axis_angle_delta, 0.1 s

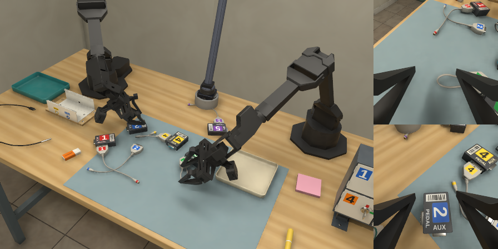R 267 -178 53, -39 48 -79, 78 63 0, 66. L 472 74 57, 18 -65 -74, -96 -27 0, 66. Camera 1156 304 828, -74 -25 -62, -35 94 4

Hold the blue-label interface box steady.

right position: -0.2 0.1 -1.4; rotation: 0.70 0.04 0.72 0.2
left position: 0.0 0.0 0.0; rotation: -0.33 -0.17 -0.93 0.1; gripper: 6.5
